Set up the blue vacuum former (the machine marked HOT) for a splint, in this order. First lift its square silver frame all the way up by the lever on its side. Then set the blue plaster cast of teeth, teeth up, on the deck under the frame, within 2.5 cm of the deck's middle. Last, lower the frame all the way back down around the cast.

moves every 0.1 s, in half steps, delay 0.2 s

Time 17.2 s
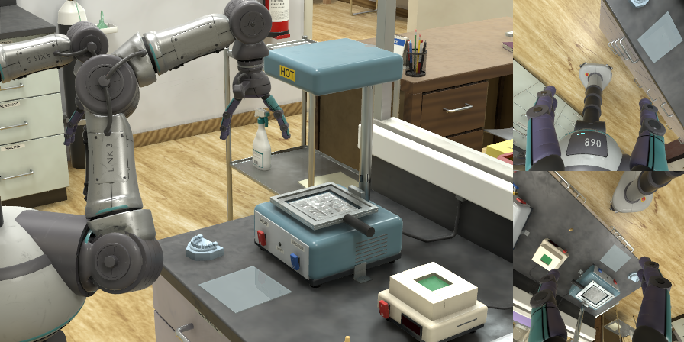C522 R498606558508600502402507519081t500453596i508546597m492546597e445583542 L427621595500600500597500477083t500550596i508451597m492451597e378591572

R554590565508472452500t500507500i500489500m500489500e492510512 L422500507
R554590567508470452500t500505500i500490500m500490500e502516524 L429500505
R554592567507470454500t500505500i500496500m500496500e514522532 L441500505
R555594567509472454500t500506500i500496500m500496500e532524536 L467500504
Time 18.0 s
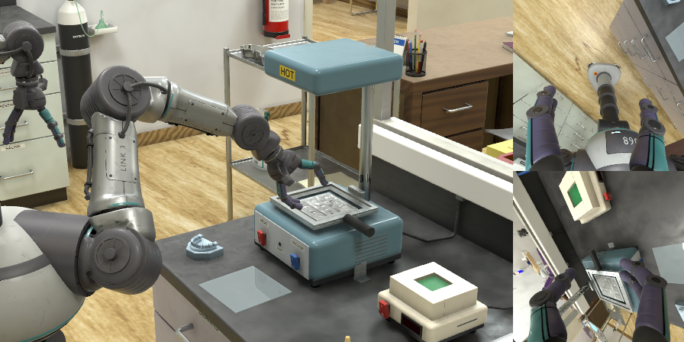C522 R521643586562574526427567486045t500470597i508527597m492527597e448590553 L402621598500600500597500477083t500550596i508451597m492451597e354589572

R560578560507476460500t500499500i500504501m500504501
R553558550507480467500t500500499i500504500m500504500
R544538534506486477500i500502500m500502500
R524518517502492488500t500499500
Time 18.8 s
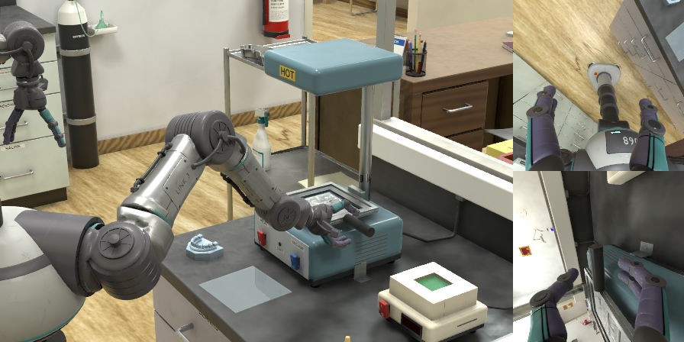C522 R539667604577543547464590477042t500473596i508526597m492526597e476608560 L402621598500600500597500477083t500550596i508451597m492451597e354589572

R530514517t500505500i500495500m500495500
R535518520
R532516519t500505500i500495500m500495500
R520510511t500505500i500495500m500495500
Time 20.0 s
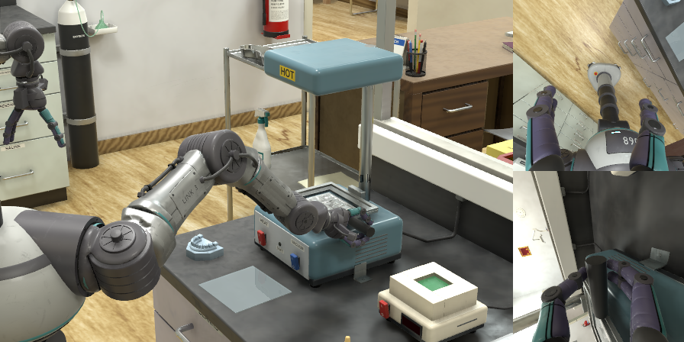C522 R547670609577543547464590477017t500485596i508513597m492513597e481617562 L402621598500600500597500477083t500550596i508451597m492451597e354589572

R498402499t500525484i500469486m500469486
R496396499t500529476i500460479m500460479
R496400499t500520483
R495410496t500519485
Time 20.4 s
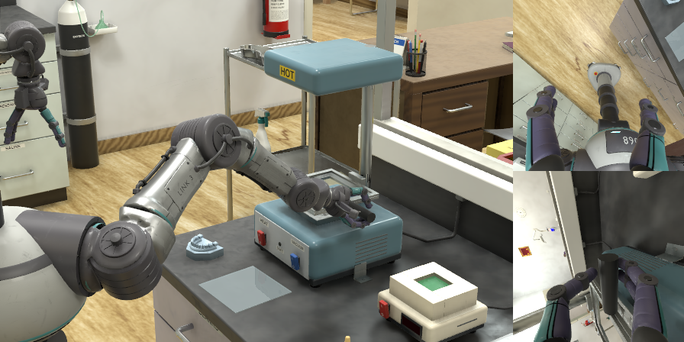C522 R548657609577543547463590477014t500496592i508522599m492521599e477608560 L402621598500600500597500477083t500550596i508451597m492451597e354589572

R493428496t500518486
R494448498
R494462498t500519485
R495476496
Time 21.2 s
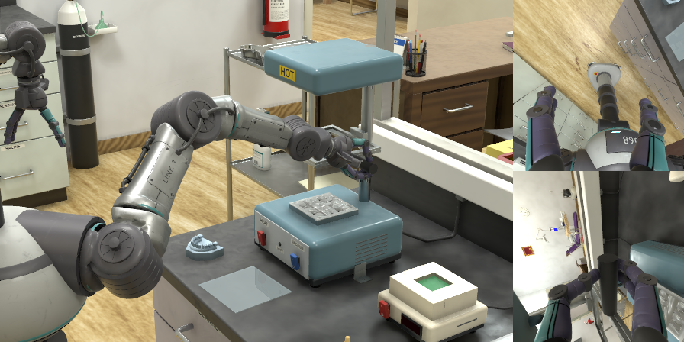C522 R548637609577543547463590477012t500497591i508521599m492521599e471601558 L402621598500600500597500477083t500550596i508451597m492451597e354589572

R496506499t500501500i500499500m500499500
R497506497500500500500t500499500i500501500m500501500
R495504496
R477500486t500501499i500501500m500501500
R455494476498498499500t500501499i500502500m500502500
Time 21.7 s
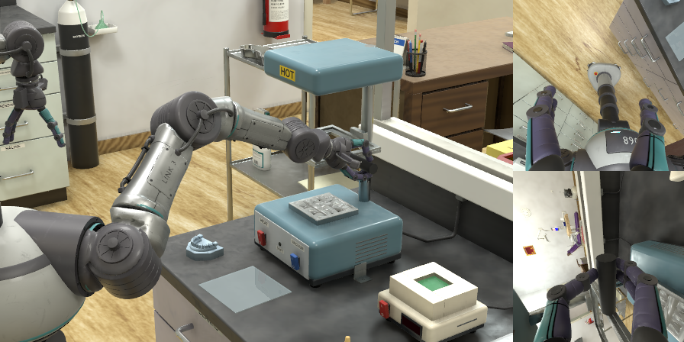C522 R547637609577542547464591478016t500494593i508522599m492522599e471601558 L402621597500600500597500477083t500550596i508451597m492451597e354589572

R428494469492494493500t500497499i500505499m500505499
R407502469482488485500t500487503i500505499m500505499
R391516474472480478500t500482503i500506498m500506498
R384526480465474471500t500481504i500507499m500507499e436474478
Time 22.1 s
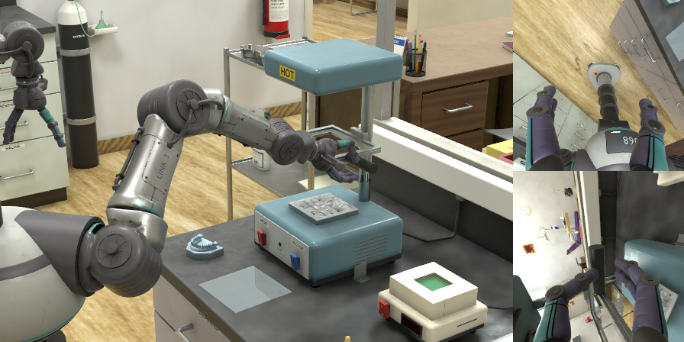C522 R538636605577542548467591475019t500494592i508524599m492524599e465594554 L402621598500600500597500477083t500550596i508451597m492451597e354589572

R386536493462472468500t500483502i500509499m500509499e448486487
R392544506460472468500t500485501i500510500m500510500e451502500
R399552523460472468500t500486500i500511500m500511500e454518518
R406556536460470468500t500487500i500511500m500511500e461530527
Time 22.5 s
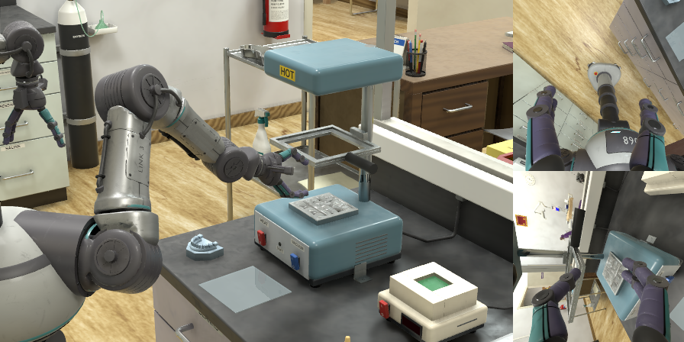C522 R515641601577538552491586450047t500473596i508531597m492531597e452588550 L402621597500600500597500477083t500550596i508451597m492451597e354589572

R413560546461470466500t500488499i500511499m500511499e476538534
R416564554461470466500t500490499m500508499e491544539
R420566562460472468500e505550542
R423568567460472468500i500502500e515558543
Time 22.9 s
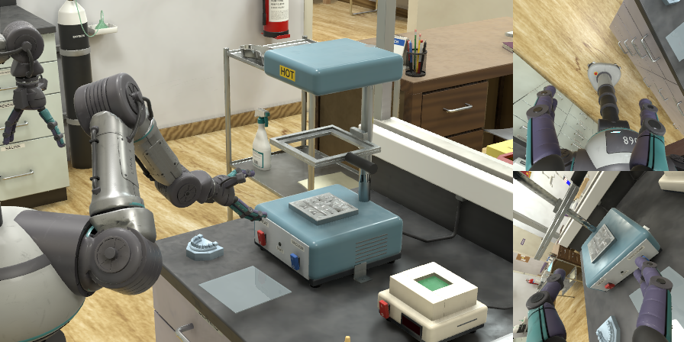C522 R494653608574535557524566429077t500457596i508545597m492545597e444594555 L402621598500600500597500477083t500550596i508451597m492451597e354589572

R426570570461470466500e521568545
R428570569461470466500e521578543
R433570568460470468500e519588538
R440568564462472468500e513594530 L500500500
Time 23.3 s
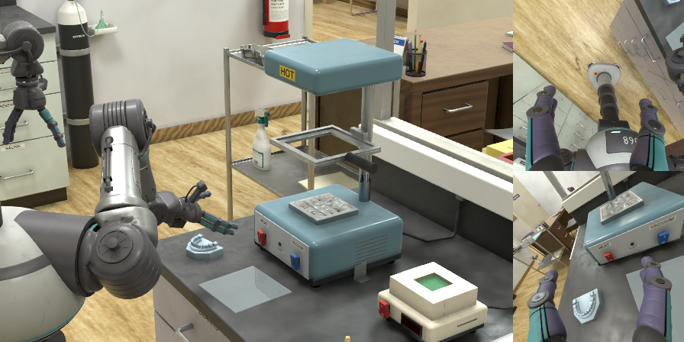C522 R477668622570535562552535422083t500450596i508550597m492549596e446606565 L402621598500600500597500477083t500550596i508451597m492451597e354589572

R466560550470478475500e514586522
R491548533480486483500e514564509
R501526515491492490500e507536504
R501508504e504512501
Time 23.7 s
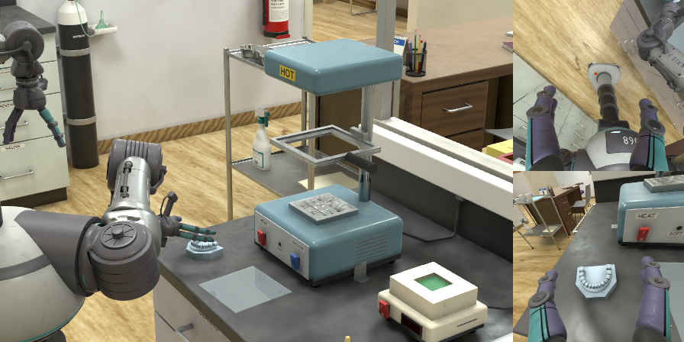C522 R465682635565537566571501429083t500450596i508550597m492549596e449625571 L402621598500600500597500477083t500550596i508451597m492451597e354589572

R500500500
hold
R502502501
R508512509
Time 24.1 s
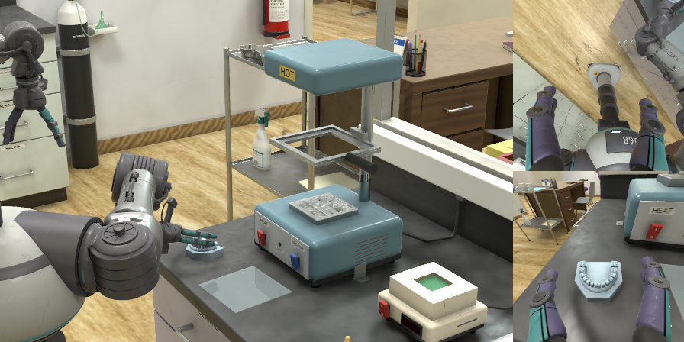C522 R465686637565537567573495432083t500450596i508550597m492549596e450630572 L402621598500600500597500477083t500550596i508451597m492451597e354589572

R514524515500498500500
R515532518
R514532515
R511530512
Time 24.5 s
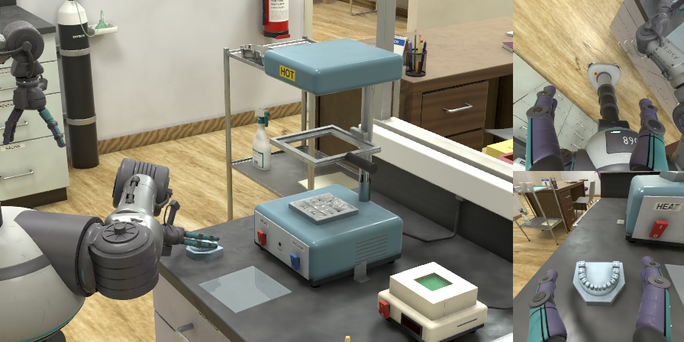C522 R467689640564537567574495432083t500450596i508550597m492549596e451636572 L402621598500600500597500477083t500550596i508451597m492451597e354589572

R508524507
R503514503
hold
hold
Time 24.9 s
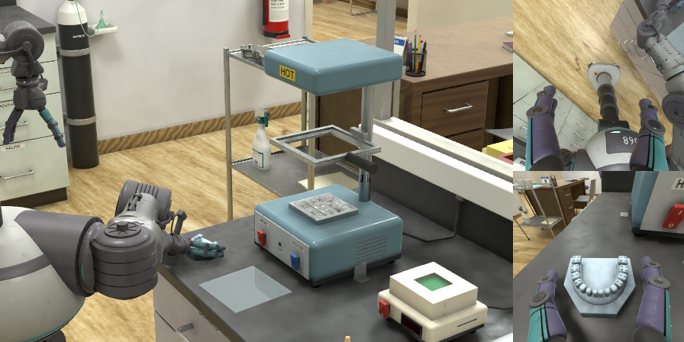C522 R469695642564538567574495433083t500450596i508550597m492549596e451643571 L402621598500600500597500477083t500550596i508451597m492451597e354589572

hold
Rt500505500i500496500m500496500
Rt500508500i500493500m500492500
Rt500511500i500490500m500490500
Rt500510500i500490500m500489500
Rt500504500i500496500m500495500
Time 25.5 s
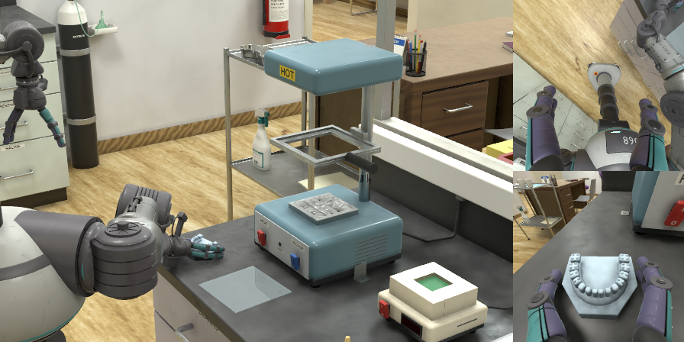C522 R469695642564537567574495433076t500456596i508544597m492543597e451644571 L402621598500600500597500477083t500550596i508451597m492451597e354589572

Rt500497500i500496499m500501500
Rt500503502i500495501m500494501
Rt500521500i500482500m500480500
Rt500538493i500471496m500467496
Rt500541489i500469494m500464494
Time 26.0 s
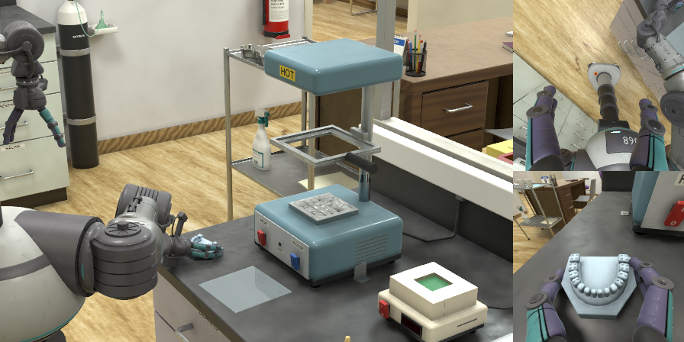C522 R469695642564537567574495433065t500461597i508536597m492539597e451644571 L402621598500600500597500477083t500550596i508451597m492451597e354589572

R501484498t500541488i500467493m500464493
R503456497t500540488
R518430489t500538490i500467493
R538416475500504500500t500534492i500470494m500468495e531398496
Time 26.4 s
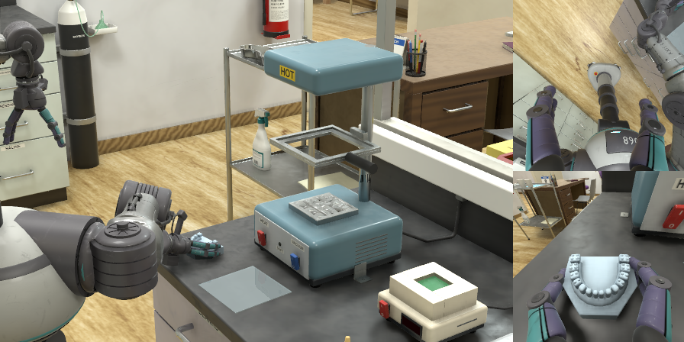C522 R470691642564537567574495433062t500464596i508535597m492538597e451639572 L402621598500600500597500477083t500550596i508451597m492451597e354589572

R563418458t500530495i500475496m500472497e545394486
R583430441500504500500t500526497i500478498m500475498e555402474
R596444433500506500500t500521499i500484499m500478499e560418467
R601452431500506500500t500517500i500487500m500481500e562432460
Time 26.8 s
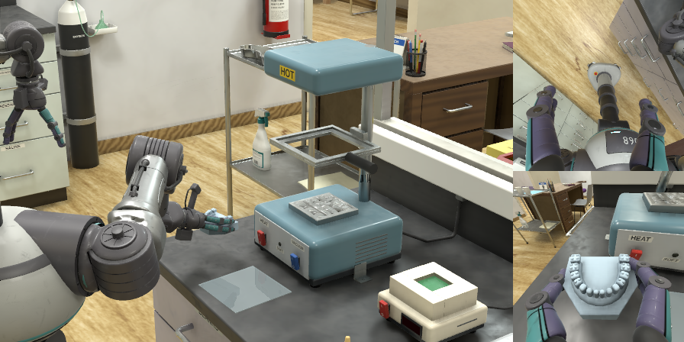C522 R480677635565537566572495431061t500463596i508534597m492538597e457622571 L402621598500600500597500477083t500550596i508451597m492451597e354589572

R604458442500506500500t500514500i500490500m500484500e560448459
R606466460500506500500m500483500e559470463
R597480486498506499500t500517500i500489500m500482500e550494477
R575494510t500520499i500486499m500479499
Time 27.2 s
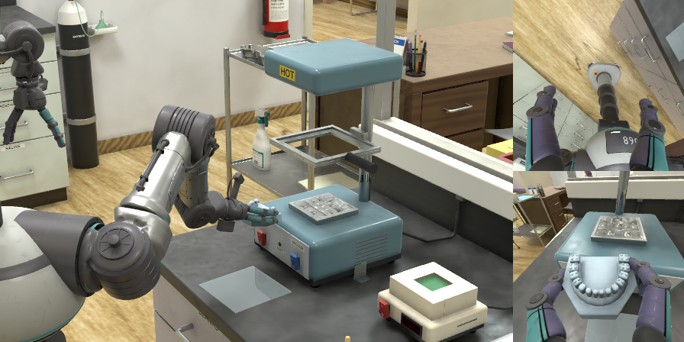C522 R501667622568537563569495428062t500462596i508534597m492538597e470607563 L402621598500600500597500477083t500550596i508451597m492451597e354589572

R546500520t500522499i500485499m500478499
Rt500523499
Rt500522499
hold
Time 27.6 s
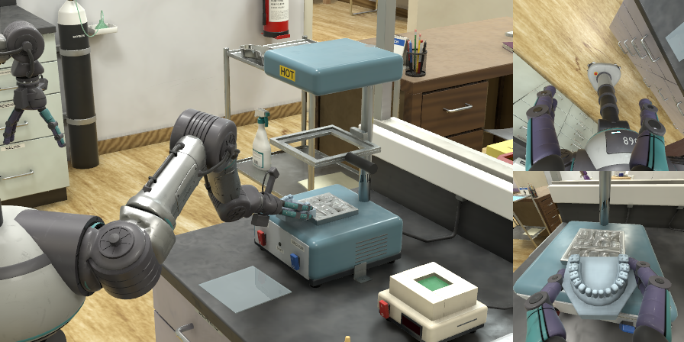C522 R515666624569537561568495427062t500462596i508533597m492538597e477608560 L402621598500600500597500477083t500550596i508451597m492451597e354589572

R500500500
hold
hold
R514500513
R530500529
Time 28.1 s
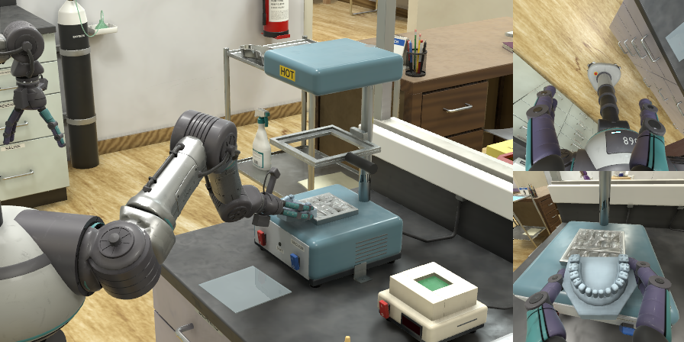C522 R515666624569537562568495427062t500462596i508533597m492538597e478609560 L402621598500600500597500477083t500550596i508451597m492451597e354589572

R538502536
R538502536
R540500537500502500500t500521499i500486499m500479499
R539500534
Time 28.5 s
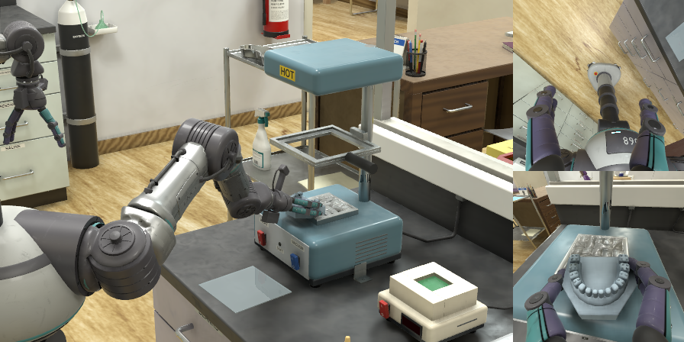C522 R521666629569537561568495427062t500462596i508533597m492538597e478614562 L402621598500600500597500477083t500550596i508451597m492451597e354589572

R531504527
R521506518
R510504508
hold
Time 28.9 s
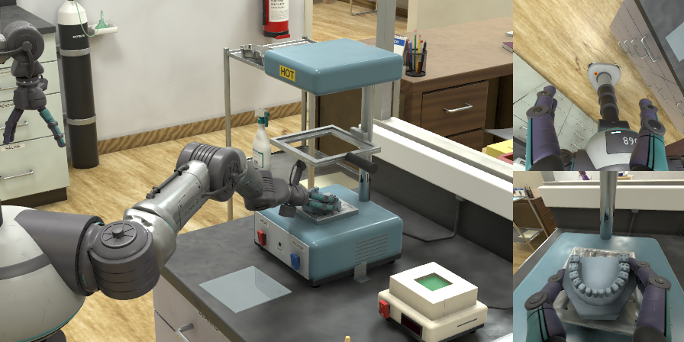C522 R529667636570538561567495426062t500462596i508533597m492538597e479624565 L402621598500600500597500477083t500550596i508451597m492451597e354589572

hold
R500500500t500515500i500490500m500484500
R500498500t500505500i500497500m500495500
R500496500t500499500i500501500m500501500
hold
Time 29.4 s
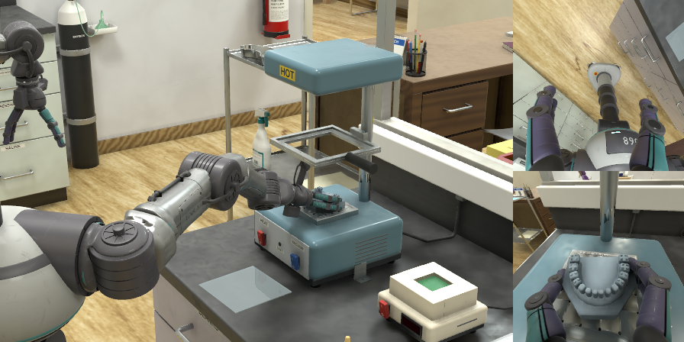C522 R530667637570537561567495426062t500462596i508533597m492538597e479627565 L402621598500600500597500477083t500550596i508451597m492451597e354589572

Ri500501500m500501500
R497498497t500499500i500501500
R487498489t500497500i500503500m500503500
R474498477t500494500i500508500m500506500
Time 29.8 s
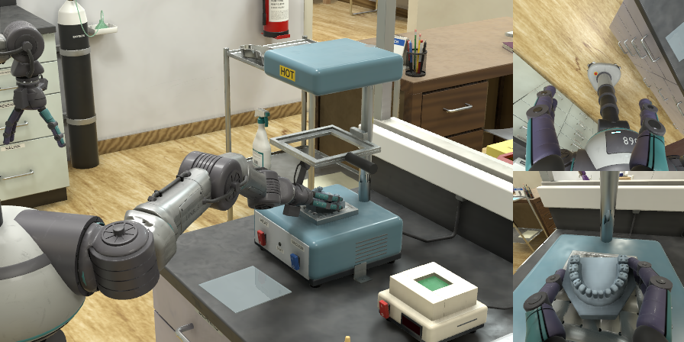C522 R530667637570537561567495426066t500460596i508535597m492540596e479627565 L402621598500600500597500477083t500550596i508451597m492451597e354589572

R463498466t500492500i500511500m500509500e496444486
R458498463500498500500t500492500i500511500
R460498468t500495500
R468500475t500498500
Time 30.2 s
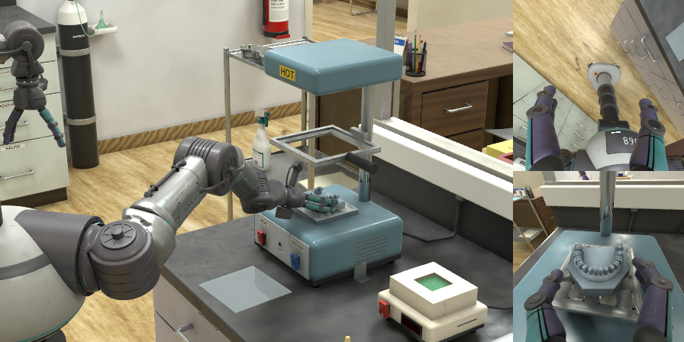C522 R525667633570537561567495426078t500454596i508542597m492546596e478619564 L402621598500600500597500477083t500550596i508451597m492451597e354589572

R482500483
hold
hold
hold
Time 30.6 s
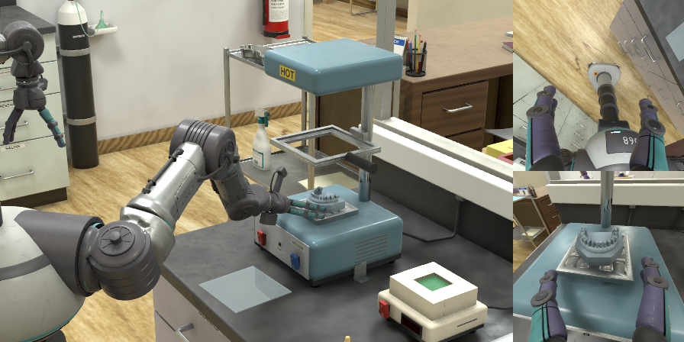C522 R519667628569537562568495427083t500450596i508549597m492550596e477613562 L402621598500600500597500477083t500550596i508451597m492451597e354589572

R501494484508506507500t500504500i500497499m500495500
R503486465518514515500t500507500i500493499m500492500
R504478444528520522500t500510500i500491500m500490500
R505474430537524527500t500511500i500490500m500490500
